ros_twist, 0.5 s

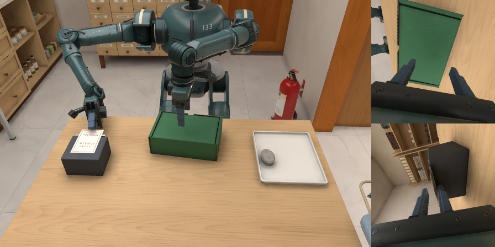R 578 -313 79, 97 25 0, 0 0 -100, 20. L 571 -1 149, -2 0 -100, 99 -13 -2, 74. Base. Camera 1361 76 742, -78 -7 -62, -8 100 -2

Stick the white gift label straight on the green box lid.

right_twist: {linear: {x: 0.000, y: 0.000, z: 0.000}, angular: {x: 0.00, y: -0.01, z: 0.01}}
right_gripper: {position: 0.000}
left_twist: {linear: {x: 0.015, y: 0.002, z: 0.006}, angular: {x: 0.00, y: -0.02, z: -0.01}}
left_gripper: {position: 0.074}
cmd_vel: {linear: {x: 0.000, y: 0.000}, angular: {z: 0.000}}
